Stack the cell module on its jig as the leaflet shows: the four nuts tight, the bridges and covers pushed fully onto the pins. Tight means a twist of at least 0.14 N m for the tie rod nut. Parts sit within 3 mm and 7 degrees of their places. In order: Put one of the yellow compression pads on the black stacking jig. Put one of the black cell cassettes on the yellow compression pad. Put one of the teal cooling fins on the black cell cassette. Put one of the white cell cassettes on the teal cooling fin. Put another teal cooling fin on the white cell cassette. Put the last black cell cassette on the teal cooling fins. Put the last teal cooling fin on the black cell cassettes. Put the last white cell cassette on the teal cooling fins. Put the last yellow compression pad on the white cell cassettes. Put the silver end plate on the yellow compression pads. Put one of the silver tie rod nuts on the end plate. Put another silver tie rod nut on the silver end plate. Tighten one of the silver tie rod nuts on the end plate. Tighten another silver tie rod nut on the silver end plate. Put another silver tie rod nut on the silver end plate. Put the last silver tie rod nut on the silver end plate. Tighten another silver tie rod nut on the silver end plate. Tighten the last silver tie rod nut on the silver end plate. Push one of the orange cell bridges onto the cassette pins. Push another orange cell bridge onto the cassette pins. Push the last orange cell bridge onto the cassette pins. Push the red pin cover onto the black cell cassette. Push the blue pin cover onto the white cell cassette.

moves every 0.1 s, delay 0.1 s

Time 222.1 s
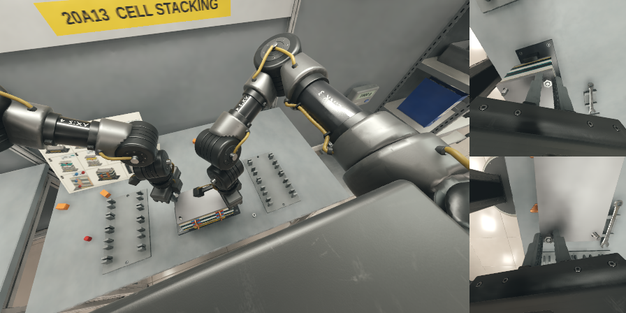C554 R491648307500600500442500581020e524548348 L444648312501600501508499600020e396542301

R500500500500441500500 L500500500500440499500
R500500500500441500500e496496498 L500500500500442500500
R500499500500441500500 L499500499500441500500
R500500500500440501500 L500501500500440500500
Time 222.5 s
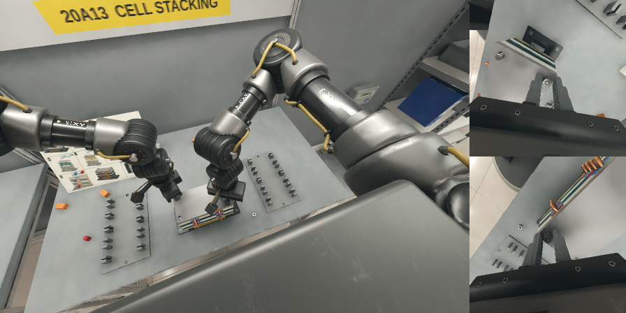C554 R491647307500600500401500514020e523546347 L444647312501600500433500575020e394544300

R500500500500441501500 L500500500500441500500
R500500500500440500500e498496499 L501500500500441500500e497508500
R500500500500441500500 L501500500500441500500
R500500500500441500500 L500500500499441500500
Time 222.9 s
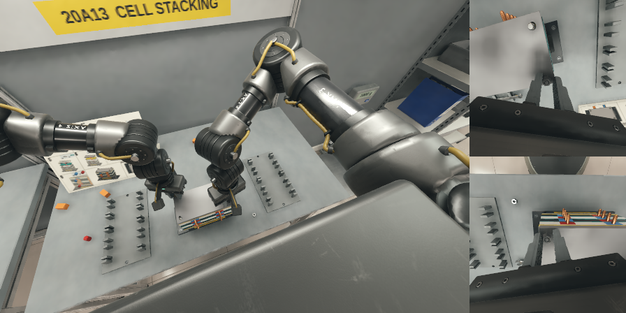C554 R491648307500600500422500438020e523545347 L444648312501600501400501503020e392549299

R500500499500442500500e499496500 L500500500499441499500
R500500499500442500500 L499500500500441499500
R500500500500440500500 L500500500500440500500e498506499
R500500500500440500500e498497499 L500500499500441500500
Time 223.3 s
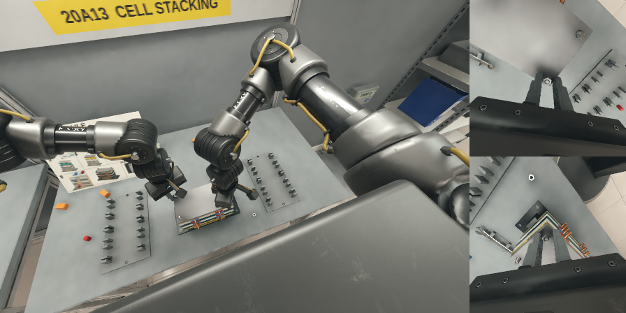C554 R491648306500600500490500401020e522544347 L444648312501600500428501430020e390553298

R500500500500441501500 L501499500500441500500e503495502
R500499500500441501500 L501499500500441500500
R501501500499441500500e499496499 L500501500499441500500e501502500
R501499500500441500500 L500500499499441499500e498502499
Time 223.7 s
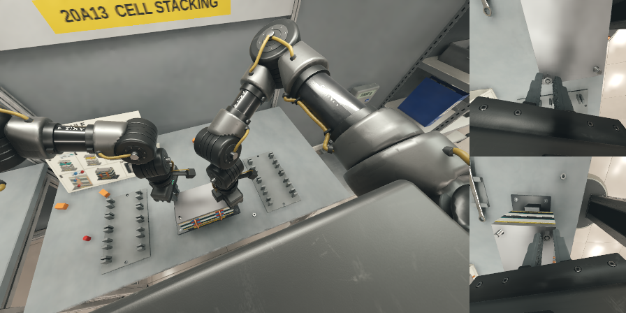C554 R491647307499600500565500424020e521542347 L444647312500600501501501400020e391552299

R500500500500440500500 L500500500500440499500e500496500
R499500499500440500500 L500500500500440500500
R500499500500444500500 L500499500500444500500e500501500
R501500500500463500500 L500500499500463500500
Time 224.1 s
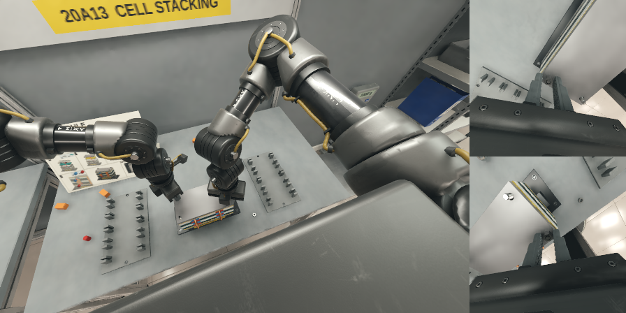C554 R491647307500600500600500494020e521541346 L444647312501600501572500431020e391552299

R501500500500484500500 L500500500500485500500
hold
R499500500500500500480 L500500500500500500480
hold
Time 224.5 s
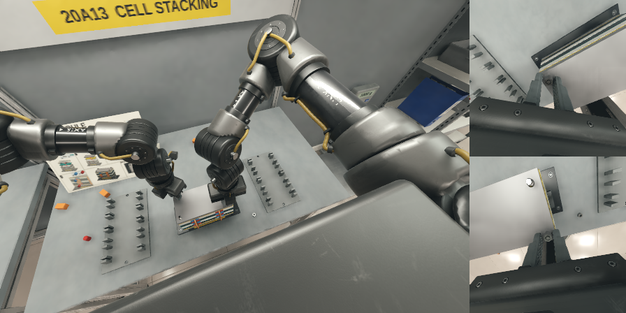C554 R491647307500600500596500527020e520541346 L444647312500600500591500458020e391553298

hold
L499500501500500500500
hold
hold
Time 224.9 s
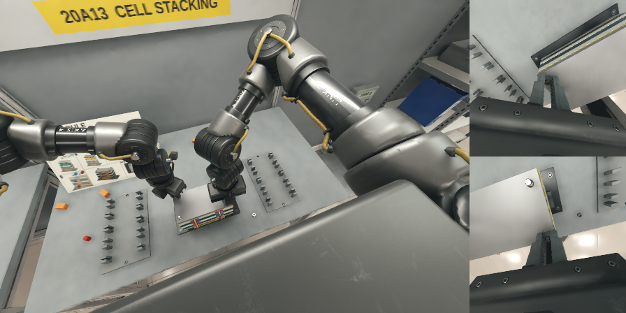C554 R491647307500600500596500527012e520541346 L444647312500600500591500458012e390553298

hold
hold
R499500500500523500500 L499500501500522500500
R499500500500545500500 L499500501500545500500
R499500500500559500500e502503501 L499500501501559500500e504490502
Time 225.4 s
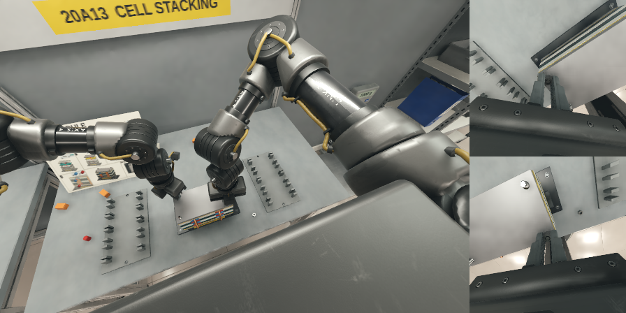C554 R491647307500600500600500509012e520541346 L444648312501600500582500443012e390553298

R499500500500559500500 L499500501501559500500
R500500500500559500500 L499500500501560500500
R500500500500559500500e502503501 L500500500501560501500
R500500499500559500500 L500500500501560501500
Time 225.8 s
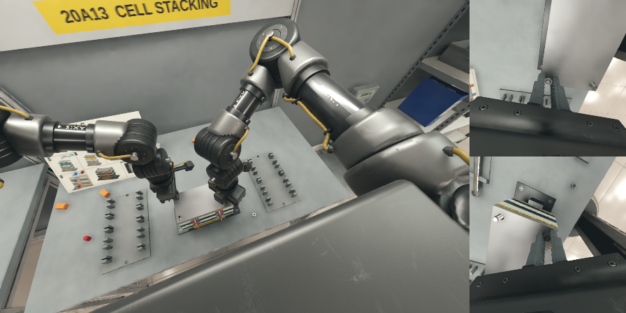C554 R491647307500600500576500435012e521542346 L444648312501600500516500401012e391550299

R500500499500559500500 L500500499501559501500e507488503
R501500499500560500500 L500500499500559501500
R501500499500560500500e500501500 L500500499500559501500
R501500498500559500500 L500500499500559500500
